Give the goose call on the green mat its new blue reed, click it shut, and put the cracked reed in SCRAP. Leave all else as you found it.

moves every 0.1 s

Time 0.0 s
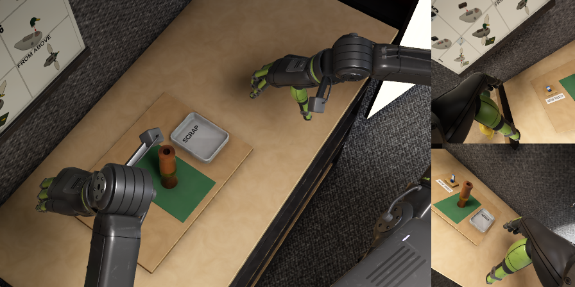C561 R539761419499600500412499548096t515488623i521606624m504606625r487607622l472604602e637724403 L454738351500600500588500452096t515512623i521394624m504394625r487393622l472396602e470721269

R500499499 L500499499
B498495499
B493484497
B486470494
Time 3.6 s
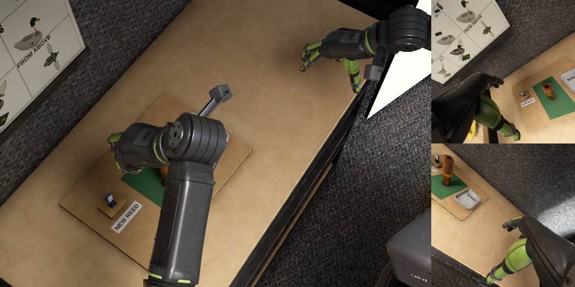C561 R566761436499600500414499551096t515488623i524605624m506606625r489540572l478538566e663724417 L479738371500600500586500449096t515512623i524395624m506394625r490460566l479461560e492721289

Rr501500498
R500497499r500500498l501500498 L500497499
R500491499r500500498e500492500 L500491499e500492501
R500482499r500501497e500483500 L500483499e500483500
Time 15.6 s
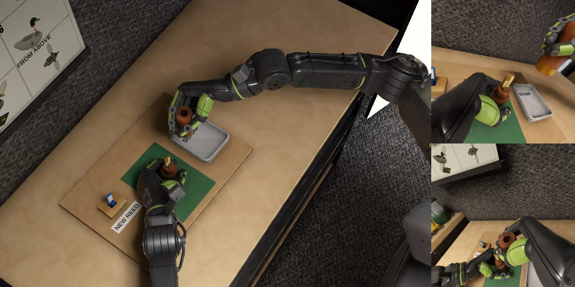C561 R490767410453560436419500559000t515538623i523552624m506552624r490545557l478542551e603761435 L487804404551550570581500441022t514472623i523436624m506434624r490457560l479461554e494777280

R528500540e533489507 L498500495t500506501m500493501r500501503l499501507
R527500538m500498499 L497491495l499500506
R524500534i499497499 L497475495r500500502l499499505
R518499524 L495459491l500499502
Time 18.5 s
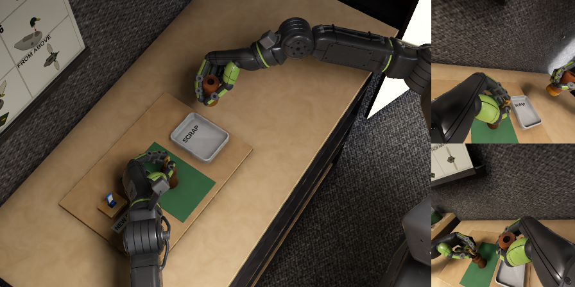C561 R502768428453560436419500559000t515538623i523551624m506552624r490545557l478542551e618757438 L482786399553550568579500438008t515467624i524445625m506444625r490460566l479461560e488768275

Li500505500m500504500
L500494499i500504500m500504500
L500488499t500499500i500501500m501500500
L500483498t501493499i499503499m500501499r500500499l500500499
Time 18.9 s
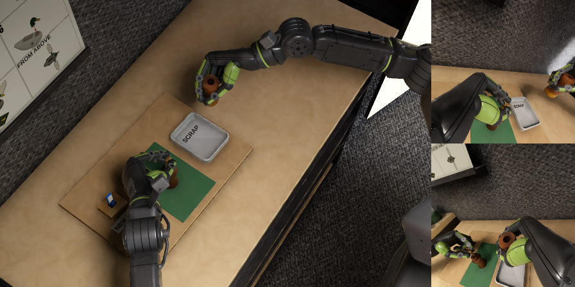C561 R502768428453560436419500559000t515538623i523551624m506552624r490545557l478542551e618757438 L482783399554550568579500438006t515469624i524449626m506447625r490460566l479461560e488767275

L501482500499500500500t500495500i500501499m500502500r499500500l500501500
L506488507496499502500t500495500i500501500
L511494515493499505500t500497501r500500501
L514499522490498508500t500496500m500501500
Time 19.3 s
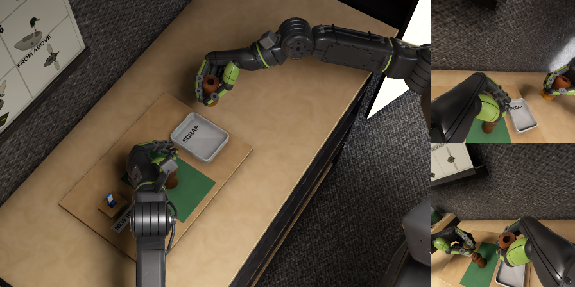C561 R502768428453560436419500559000t515538623i523551624m506552624r490545557l478542551e618757438 L484780402551555566579499439000t515463624i524450625m506449625r490460566l479461560e487763280

L516499526488498510500t500496500
L517501527487498511500t500495500
Rt496508497 L518505527486498511500t500496500
Ri500498499 L519511526486499511500t500497499i499502499m500502499r500500499l500499500
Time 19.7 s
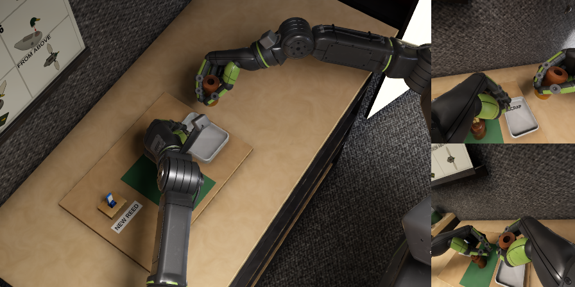C561 R502768428453560436419500559000t515538623i523551624m506552624r490545557l478542551e618757438 L492783415538576552581500441000t515459625i524449626m506449625r490460566l479461560e490756296

L519518524487500510500t501491497i499505498m500505498r500500497l500499498
L518526522488500509500t500496498i499502499m500503499l501500497
R500498498 L516531518489500508500r500500497l501500497e521491534
L510529511493500506500t500497499r500500497l500500498e516494524
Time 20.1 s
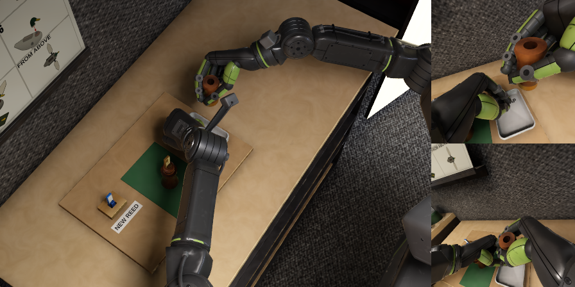C561 R502768428453560436419500559000t515538623i523551623m506552624r490545557l478542551e618757438 L499795424528589537581499441000t515459624i523450625m506450625r490460563l479461557e498752313

L504521504497500504500l500499498
L501513500r500499498
hold
hold
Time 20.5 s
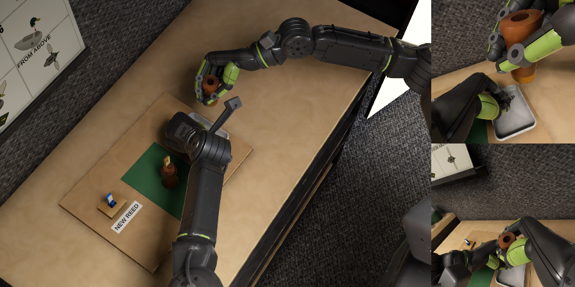C561 R502768427453560436419500559000t515538623i523551623m506552624r490545557l478542551e618757438 L499800425526590536581500441000t515459624i523450625m506450625r490459561l479460555e500752316

hold
hold
hold
L501498499
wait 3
L498483496t500498499i500501500m500499500
L495467491t500505500i501493501m500492501r500500502l500500502
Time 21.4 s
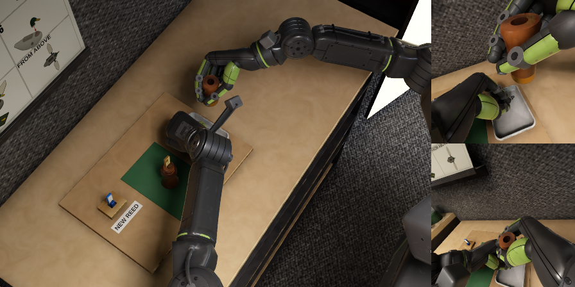C561 R502768428453560436419500559000t515538623i523551623m506552624r490545557l478542551e618757438 L499798425526590536581500441000t515459624i523450625m506450625r490459561l479460555e499751315

L490460482504499497500t500513501i501489500m501484501r500502503l500501503
Ri500499500 L486462472508500494500t500516500i501481501m500483500r500502503l500502503
L482468463511500491500t500512500i500486499r500501503l500501503
L481475459514500489500
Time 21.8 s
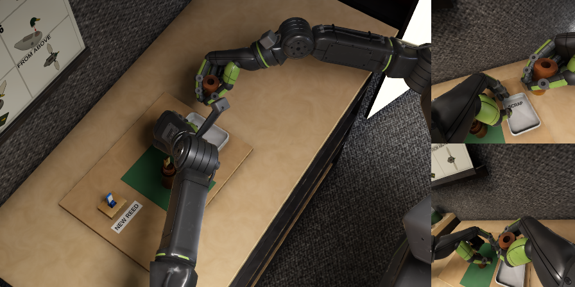C561 R502768428453560436419500559000t515538623i524552624m506552624r490545557l478542551e618757438 L493782414532583545581500441025t515473624i524433626m507433625r491461564l479462558e490747301

L479483458515501488500i499498499
L479490459515502488500m500499500r499499501
L478498462514502489500
L479506466514503489500
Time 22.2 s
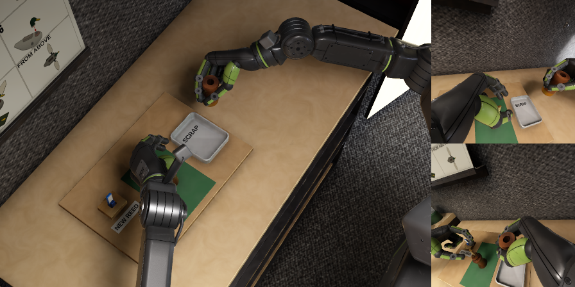C561 R502768427453560436419500559000t515538623i524552624m506552624r490545557l478542551e618757438 L485777398546565561580500440029t515475624i523431625m507431625r490460566l478461560e484754277

L485513476513503490500
L492517487510501492500
L497511495505500496500
L500503499502500499500
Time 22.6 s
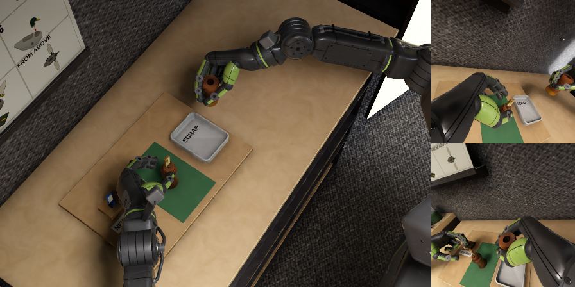C561 R501768428453560436419500559000t515538623i524552624m506552624r490545557l478542551e618757438 L480782391553550568579500438029t515475624i523431625m507431625r490460566l478461560e485761268

hold
hold
L501502503t500495500i500504500m500505500
L501504509500499500500
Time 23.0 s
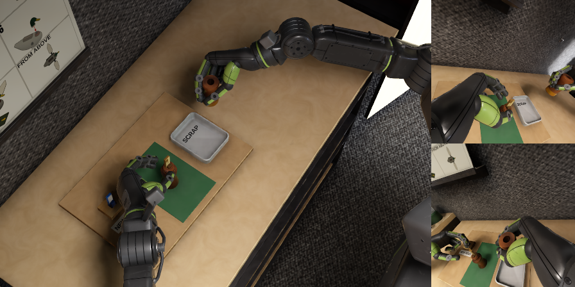C561 R502768428453560436419500559000t515538623i524552624m506552624r490545557l478542551e618757438 L480782392553550568579500438028t515475624i523432625m507432625r490460566l478461560e485761268

L503507512m500505500
L504508513500498500500t500496500i500504500m500505500
L505506510t500497500i500504500m500505500
L505503506t500497500i500504500m500505500
